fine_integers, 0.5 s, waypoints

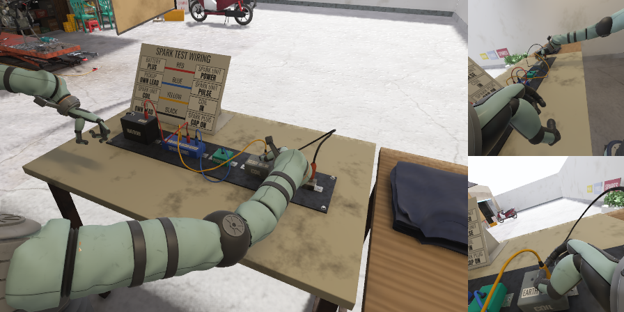R 743 -213 71, 8 87 -49, 98 -15 -10, 2, tips 16 28 90, 16 47 91, 6 38 52. L 421 166 121, -32 -41 -86, -78 62 0, 16, tips 14 -19 91, 14 -60 92, 5 -37 62. Base. Camera 101 -575 572, 66 49 -57, 60 -80 1
74294,-21318,7114,-17278,-14056,-9123,213,1613,2784,9011,1563,4667,9102,556,3849,5244,42121,16635,12125,11448,-23723,3262,1637,1365,-1945,9088,1381,-6007,9174,507,-3679,6217,0,0,0

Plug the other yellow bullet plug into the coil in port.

74722,-21388,6829,-17292,-14063,-9111,0,1720,4398,8151,1877,3269,8100,560,3853,5171,42097,16643,12130,11444,-23717,3268,1678,1364,-1946,9095,1369,-6004,9177,509,-3626,6257,-4,-7,-5
